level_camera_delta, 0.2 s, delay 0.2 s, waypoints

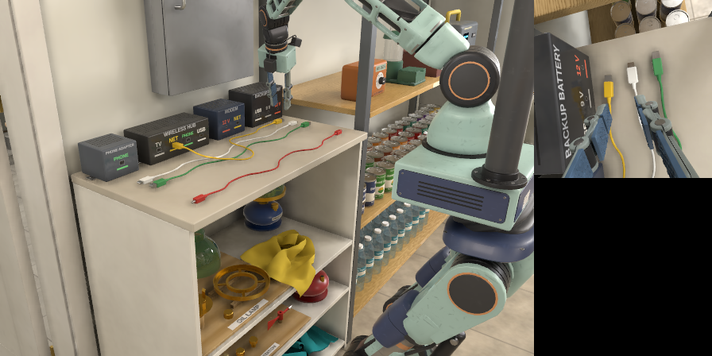R 42 375 1517, 8 93 35, 85 12 -51, 35. Base. Camera 1315, 0 39 92, 100 0 0

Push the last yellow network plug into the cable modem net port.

R510530534501513501500 B500500500
